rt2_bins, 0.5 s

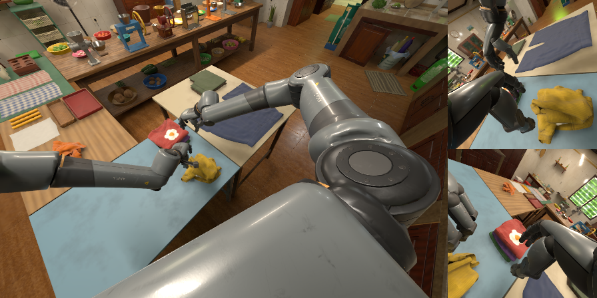R 650 -116 214, 6 5 -100, 73 68 7, 53, tips 17 14 124, 27 82 125, 6 85 125, -16 85 121. L 502 -40 188, 6 -3 -100, -90 43 -7, 60, tips 17 -8 123, 27 -85 125, 6 -85 124, -16 -84 121. Base. Camera 113 -32 797, 49 -25 -83, -46 -89 0

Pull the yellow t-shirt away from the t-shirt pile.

0 121 143 118 127 128 159 138 128 131 128 128 125 128 128 126 128 128 124 128 110 127 111 128 128 108 135 128 122 128 128 133 128 128 133 128 128 133 128 128 128 128
